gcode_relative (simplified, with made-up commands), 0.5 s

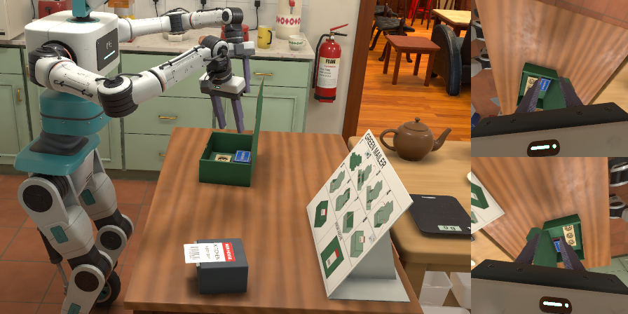R 561 -143 1023, 19 27 -94, -89 44 -5, 53. L 545 224 1019, 17 -27 -95, 89 45 4, 51. Base. Camera 722 -1664 1614, -9 91 -41, 99 12 5

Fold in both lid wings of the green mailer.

T1 G91 G1 X44.5 Y-33.0 Z10.8 A0.9 B-7.4 C23.3 S53.4
T2 G91 G1 X64.1 Y8.6 Z14.6 A-0.5 B-7.6 C-24.9 S53.7
